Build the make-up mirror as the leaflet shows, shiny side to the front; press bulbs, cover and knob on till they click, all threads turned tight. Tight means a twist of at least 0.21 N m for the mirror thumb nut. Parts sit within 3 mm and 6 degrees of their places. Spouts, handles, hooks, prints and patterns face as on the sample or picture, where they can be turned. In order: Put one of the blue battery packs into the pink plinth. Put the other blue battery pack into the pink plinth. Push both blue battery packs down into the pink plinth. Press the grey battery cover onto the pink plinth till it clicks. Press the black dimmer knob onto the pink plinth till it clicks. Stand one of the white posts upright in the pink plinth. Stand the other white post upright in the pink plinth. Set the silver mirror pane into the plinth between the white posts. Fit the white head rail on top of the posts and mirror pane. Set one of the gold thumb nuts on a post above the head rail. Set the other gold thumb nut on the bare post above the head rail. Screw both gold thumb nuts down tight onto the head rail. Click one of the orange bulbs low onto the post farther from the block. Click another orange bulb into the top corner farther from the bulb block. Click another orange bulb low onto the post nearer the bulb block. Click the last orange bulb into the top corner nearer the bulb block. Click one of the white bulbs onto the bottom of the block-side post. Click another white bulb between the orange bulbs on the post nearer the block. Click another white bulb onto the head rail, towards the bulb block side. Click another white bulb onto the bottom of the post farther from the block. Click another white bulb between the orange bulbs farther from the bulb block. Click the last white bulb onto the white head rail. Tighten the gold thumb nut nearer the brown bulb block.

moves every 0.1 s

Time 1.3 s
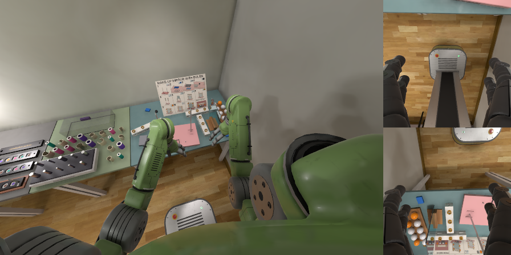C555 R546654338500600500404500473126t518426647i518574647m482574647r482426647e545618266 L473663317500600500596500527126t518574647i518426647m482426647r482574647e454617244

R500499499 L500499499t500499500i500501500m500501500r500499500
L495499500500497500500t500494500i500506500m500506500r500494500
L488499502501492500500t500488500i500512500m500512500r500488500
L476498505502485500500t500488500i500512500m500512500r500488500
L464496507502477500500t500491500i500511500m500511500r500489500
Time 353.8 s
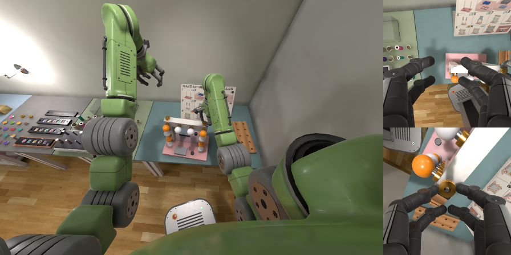C555 R524647363500600499447501585026t517479646i518522647m482509642r482491643e538611292 L457592380506594534598500483040t519528646i518473646m482472646r482528646e452571291

R495500504501453501500t501498500i500501500m500505504r500495504
R495499503501453500500t501506499i500491498m500498501r500503501
R494499501500457500500t500518495i500476492m500480493r500520493
R495498500500473500500t500502501i500497501m500500501r500501501
R498499499500490500500t500501500i500496499m500500501r500500501
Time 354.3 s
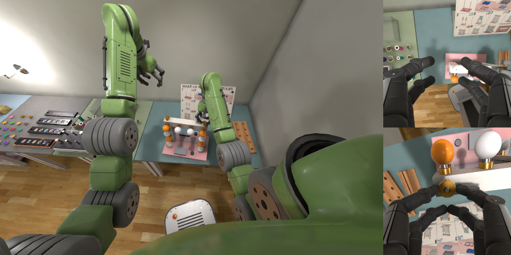C555 R521647365500600499403500526023t518480646i518520646m482507643r482493643e537607293 L457592380506594534598500483040t519528646i518473646m482472646r482528646e451571291

Rt500511496i500483494m500492497r500509497
Rt500521490i500470485m500476486r500524486
Rt500518493i500474489m500481490r500519490
Rt500510496i500485494m500494497r500506496
Rt500509497i500485495m500495498r500505498
hold
R500498498
R501498498
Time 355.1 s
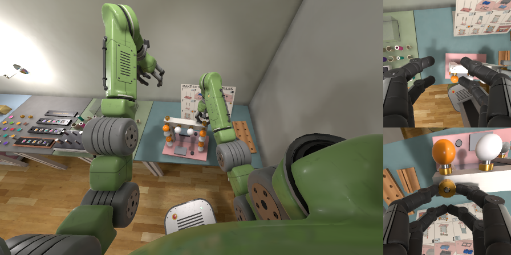C555 R521647365500600499403500524023t518481646i518520646m482506643r482494643e537607293 L457592380506594534598500483040t519528646i518473646m482472646r482528646e452571291

hold
hold
R501498498501507500500t500513495i500479491m500489495r500511494
R502498498501513500500t500515494i500475489m500486493r500515492
R503498498500516500500t500514494i500478490m500488494r500513493
R503498498500516500500t500509497i500485495m500495498r500506498
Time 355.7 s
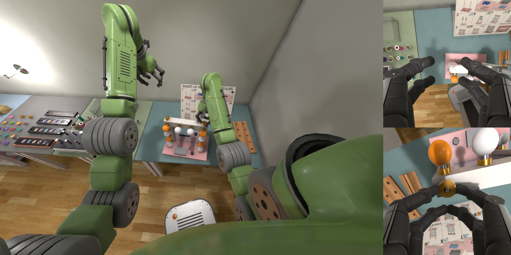C555 R522647365500600500408500539022t518482646i518520646m482506643r482495643e537609292 L457592380506594534598500483040t519528646i518473646m482472646r482528646e452571291

R502498498500510500500t500509497i500483494m500493497r500507497
Rt500511496i500481493m500491496r500509496
Rt500513495i500479492m500489495r500512494
Rt500514495i500478491m500487494r500513494
Rt500517493i500473488m500483491r500518491
Rt500519492i500471487m500481490r500519489
Ri500470487r500520489
Rt501521491i500468485m500479488r500522487
R500499498500501500500t501524489i500464481m500475485r500525484
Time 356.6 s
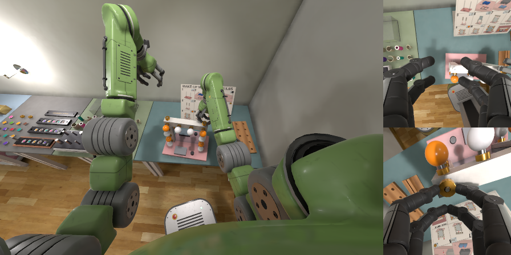C555 R522647365500600500412500547020t518483646i518519646m482505643r482495643e537609292 L457592380506594534598500483040t519528646i518473646m482472646r482528646e452571291

R501499498500505500500t500526487i500461478m500472482r500529481
R501499498500509500500e500497500 Le500501502
R501499497500511500500
R501499497500511500500t501528484i500458474m500469478r500532477
R501499498500507500500
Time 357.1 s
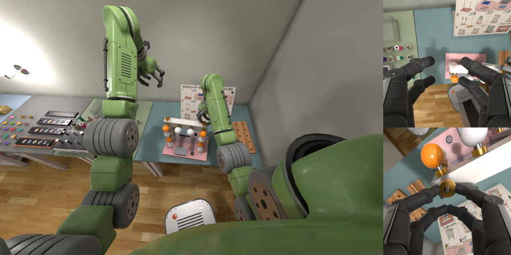C555 R523648364500600500420500561019t518483645i518518646m482505643r482495643e538610292 L457593380506594534598500482040t519528646i518473646m482472646r482528646e452572291

hold
Rt501528485
hold
R500498498500502500500
R501498497500512500500
R502499496500523500500
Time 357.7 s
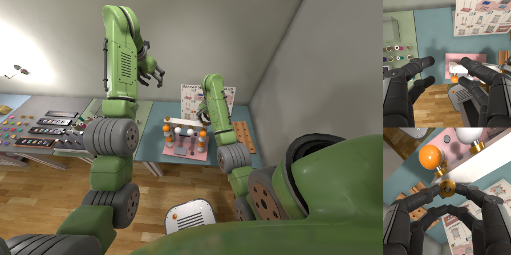C555 R523648364500600500428500570019t518484645i518519646m482505643r482496643e538610292 L457593380506594534598500483040t519528646i518473646m482472646r482528646e451572291

R502499495500528500500
R502499495500529500500
R502499495500529500500
R500499499500500500500
hold
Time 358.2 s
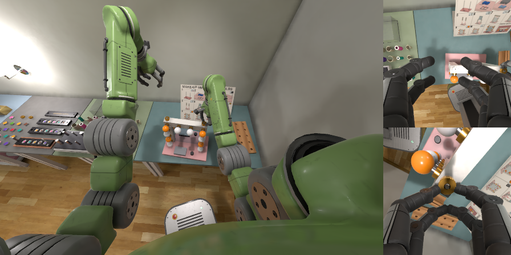C555 R524648363500600501450499586017t519484645i518518646m482505643r482496643e537612291 L457593380506594534598500483040t519528646i518473646m482472646r482528646e451572291

hold
R495499496
hold
hold
R495500496
R495502496
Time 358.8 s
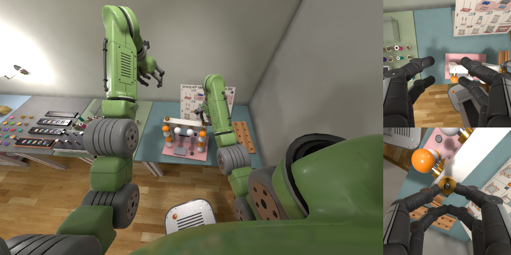C555 R524648363500600501449499586017t519484645i518517645m482505643r482496643e537612291 L456593379506594534598500483040t519528646i518473646m482472646r482528646e451572291

R495504496
R495506496e500500499 Le500501502
hold
Ri499460476
hold
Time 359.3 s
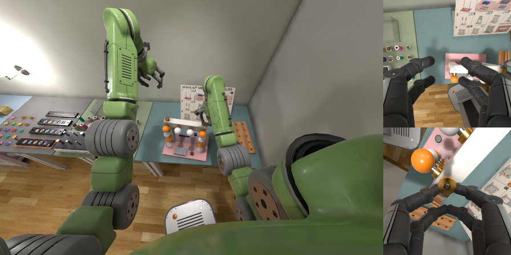C555 R524649364500600501449499586017t519484645i518517645m482505643r482496643e537612291 L456594380506594534598500483040t519528646i518473646m482472646r482528646e450574292

hold
R495506496
R495507496
R495509496
R495510496
R494510495
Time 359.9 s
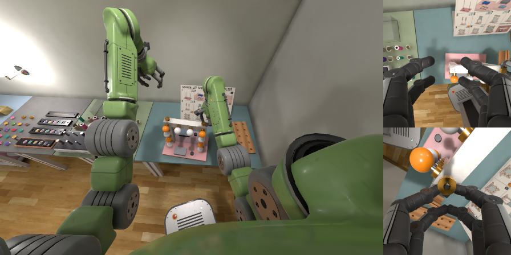C555 R524650364499600501449499586016t518485645i518516645m482505643r482496643e537613292 L456594380506594534598500483040t519528646i518473646m482472646r482528646e450574292

R494510495
hold
hold
hold
R493502495t500533480i500453467m500462469r500539468
R493495495t500527486i500461477m500468477r500532477
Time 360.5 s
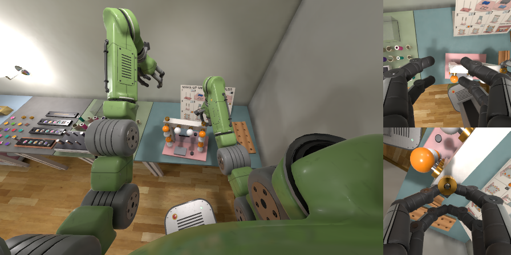C555 R524650364499600501449499586015t518485644i518517645m482505643r482496643e537613292 L456594380506594534598500483040t519528646i518473646m482472646r482528646e450574292

R493494495t500510496i500485495m500488494r500512494
R493494495t500499500i500501500m500500501r500499500
R492494494m500501500r500499500
R491496494500497501500t501499499i500501499m500502499r500499499
R492498497500485500500t501500499i500500499m500502499r500499499
